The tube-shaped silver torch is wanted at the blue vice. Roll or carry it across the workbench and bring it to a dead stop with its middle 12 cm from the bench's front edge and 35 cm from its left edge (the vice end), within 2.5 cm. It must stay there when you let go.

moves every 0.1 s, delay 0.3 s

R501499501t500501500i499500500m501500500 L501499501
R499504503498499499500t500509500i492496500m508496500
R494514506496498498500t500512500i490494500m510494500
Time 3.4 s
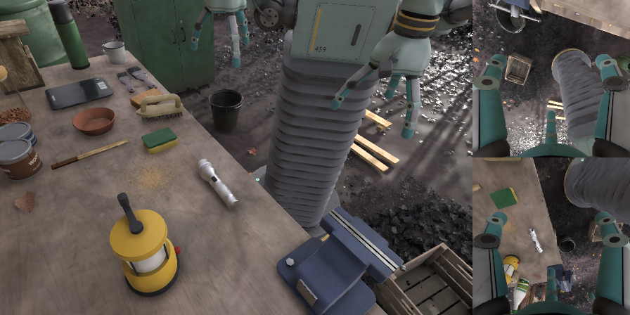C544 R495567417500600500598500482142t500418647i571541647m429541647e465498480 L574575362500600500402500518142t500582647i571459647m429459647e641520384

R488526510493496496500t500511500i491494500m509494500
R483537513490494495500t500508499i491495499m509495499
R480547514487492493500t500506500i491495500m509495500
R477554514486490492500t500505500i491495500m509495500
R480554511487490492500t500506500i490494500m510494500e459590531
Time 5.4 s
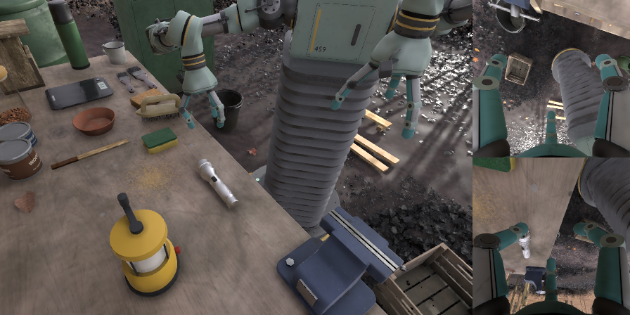C544 R484616403519596479595488529082t500450647i542524647m458524647e443585474 L574575362500600500402500518142t500582647i571459647m429459647e641520384

R523504438508486511500e532483421
R522502442507487511500e533474429
R519500450506489510500e532471440
R516500458504491508500e530473451
R512499468503493506500
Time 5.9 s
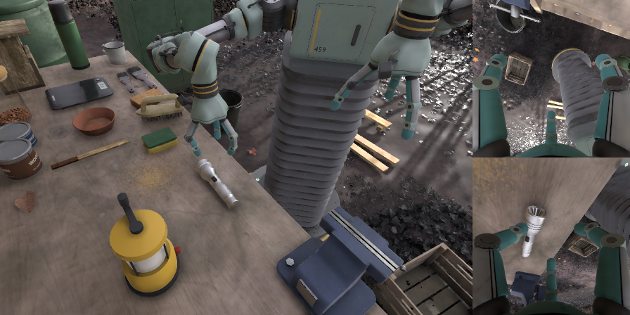C544 R491620378509599493588495548082t500451647i543525647m458525647e453582441 L574575361500600500402500518142t500582647i571459647m429459647e641520384

R509499477502495505500
R506499487501497503500
R504499494
R502498499500499500500
hold
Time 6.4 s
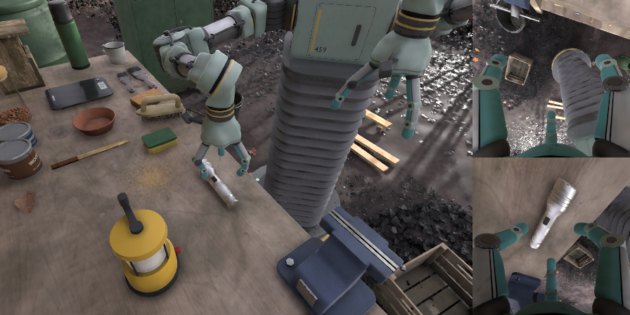C544 R494620364500600500582500557082t500451647i543525647m458525647e462574425 L574575362500600500402500518142t500582647i571459647m429459647e641520384

hold
R501506501
R502513501t500504500i496498500m504498500
R502524501500499500500t500512500i490494500m510494500
R502530501t500512500i490494500m510494500
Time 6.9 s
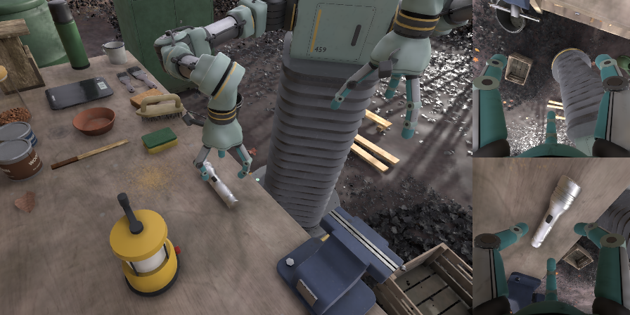C544 R495620363500600500582500557082t500451647i543525647m458525647e462574425 L574575362500600500402500518142t500582647i571459647m429459647e641520384

R501532501t500509498i489493498m511493498
R501528501500499501500t500503500i498499500m502499500
R501519501t500508498i491495498m509495498
R502512501t500517495i481489493m519489493
R502505501t500499501i501501501m499501501
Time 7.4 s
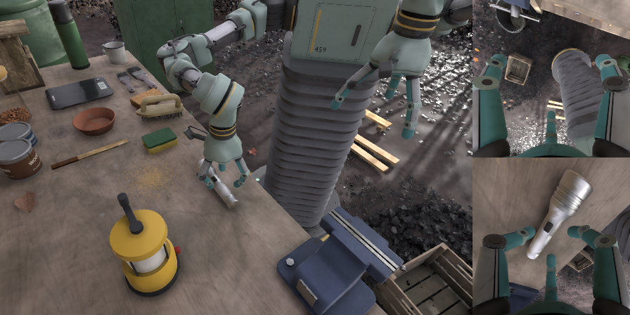C544 R495633363500600500581500558056t500463646i531518646m469518646e463581426 L574575362500600500402500518142t500582647i571459647m429459647e641520384

hold
R501500502t500489503i513507504m487506504
Rt500502501i499499502m501499502
Ri496497500m504497500
hold
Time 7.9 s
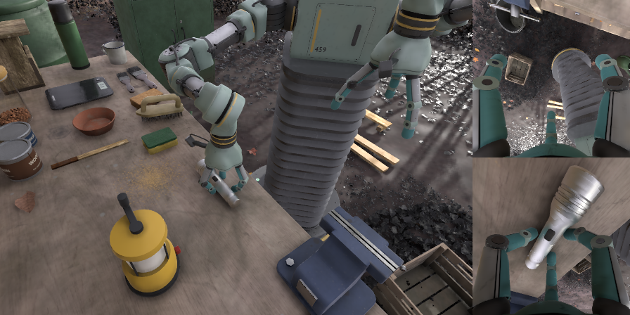C544 R495636363500600500581500559055t500464647i530518647m470518647e464583426 L574575362500600500402500518142t500582647i571459647m429459647e641520384

Rt500506499i494496499m506497499
Rt500506500m505497500
Rt500506500i495497500m505497500
Rt500500499i496498500m505497500
Rt500499499i500501500m505496499
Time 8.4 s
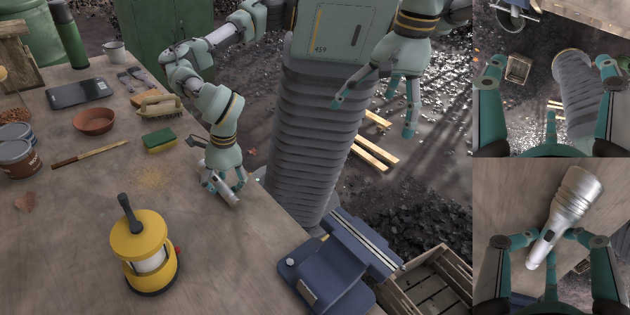C544 R495636363500600500581500559041t500471647i524514647m475515647e464583426 L574575362500600500402500518142t500582647i571459647m429459647e641520384

Ri501500500m506496499
Rm505496500
Rm505496500
Rt500501500m505496500
Rt500501500m506496499
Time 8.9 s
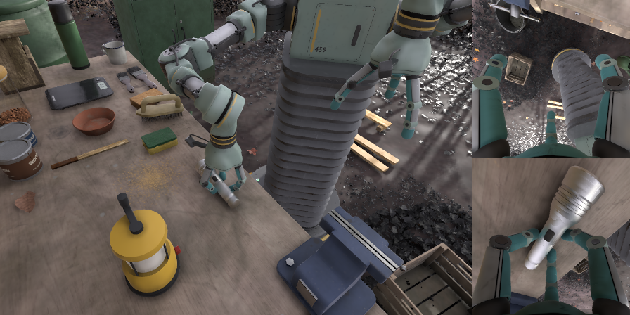C544 R495636363500600500581500559038t500469647i523513647m480512647e464583426 L574575362500600500402500518142t500582647i571459647m429459647e641520384

Rm507495499
Rm507495499
Rm507495499
Rm507494498
Rm508494498
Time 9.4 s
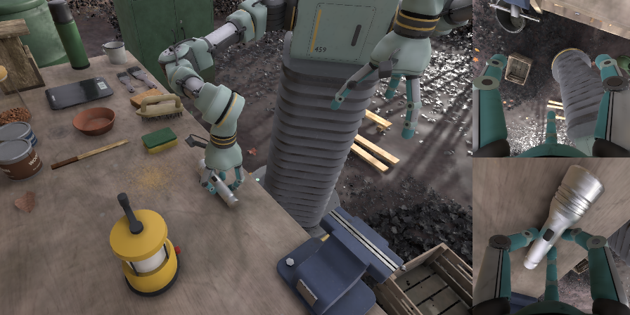C544 R495636363500600500581500559035t500468647i523513647m485510648e464583426 L574575362500600500402500518142t500582647i571459647m429459647e641520384

Rm508494498
Rm508494498
Rt500508498i493496497m510492494
Rt500521492i477487488m524484481
Rt500533484i465480475m535477465
